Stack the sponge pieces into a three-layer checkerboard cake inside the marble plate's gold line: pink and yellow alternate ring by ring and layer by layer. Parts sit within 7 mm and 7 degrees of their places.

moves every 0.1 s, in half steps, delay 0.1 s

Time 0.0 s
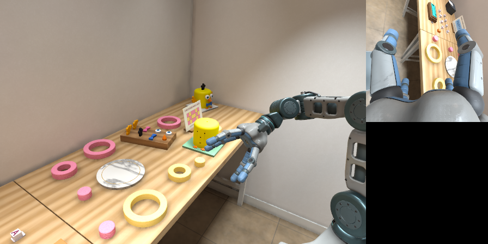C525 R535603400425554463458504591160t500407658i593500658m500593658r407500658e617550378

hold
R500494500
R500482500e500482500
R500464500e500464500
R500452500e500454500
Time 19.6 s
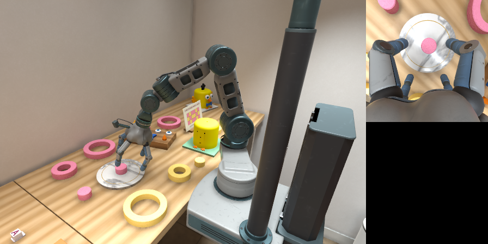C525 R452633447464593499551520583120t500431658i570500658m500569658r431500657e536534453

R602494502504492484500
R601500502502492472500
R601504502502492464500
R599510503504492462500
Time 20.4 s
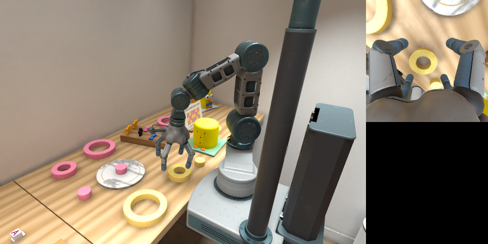C525 R494636449492600500545503589120t500431658i570500658m500570658r430500657e559531454

R516522499
R506512498
hold
R500500500
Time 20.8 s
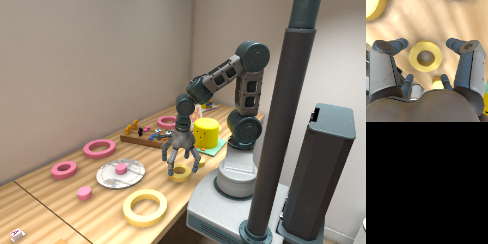C525 R499641448494600501544502590120t500431658i570500658m500570658r430500657e560531453

hold
hold
R500500500
hold
R500506500t500504500i496500500m500495500r505500500e495502491
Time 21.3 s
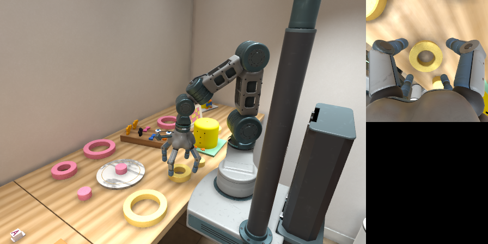C525 R499641449494600500544502590120t500431658i570500658m500570658r430500657e559531453

R502518499e488502487
R503532497t500504500r505500500e478504490
R501538498t500504500i496500500m500495500r505500500
R500534500t500504500i496500500m500495500r505500500
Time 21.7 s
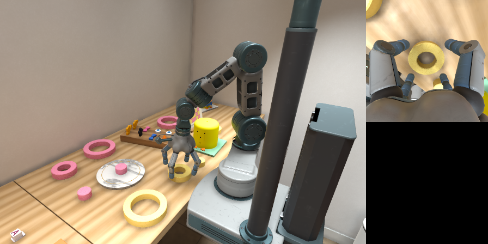C525 R499646448494600501544502590111t500435658i566500658m500565658r436500657e555532451

R500524500500500500500t500504500i496500500m500495500r505500500
R500512500t500504500i496500500m500495500r505500500
R500504500t500504500i496500500m500495500r505500500
Rt500504500i496500500m500495500r505500500
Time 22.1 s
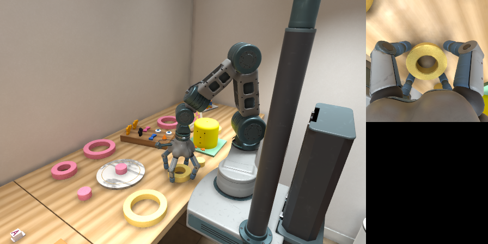C525 R499650448494600501544502590101t500440658i562500658m500560658r441500657e552532451

Rt500505500i496500500m500495500r505500500
Rt500505500i495500500m500495500r505500500
Rt500500499m500499500r501500500
Rt500499500i495500500
Rt500502500i498500500m500497500r503500500
Rt500503500
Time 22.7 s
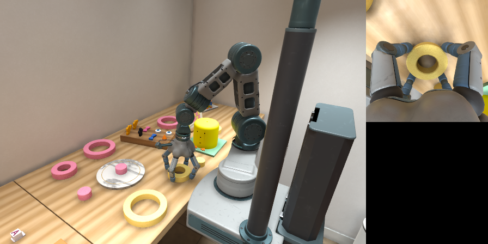C525 R499650448494600501544502590094t500443658i557500658m500556658r444500658e552532451

R500498500
R498490501
R494478500i497500500
R475464501500502500500
R454456501500504500500
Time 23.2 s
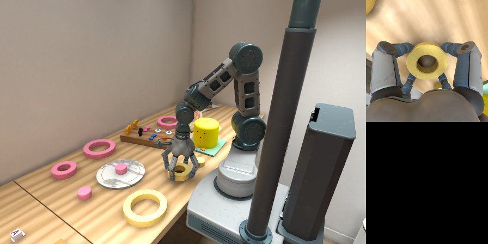C525 R499647448494600501544502590094t500444658i557500658m500556658r444500658e554532452

R427454500500506500500
R408458497500508500500
R395466497500508500500
R389474496500510500500
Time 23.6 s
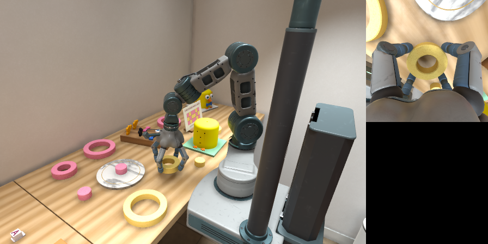C525 R485638448494600501548502588093t500444658i557500658m500556658r444500658e548532453

R387482497500510500500
R387486497502510499500
R387492499502510501500
R392496500501508502500
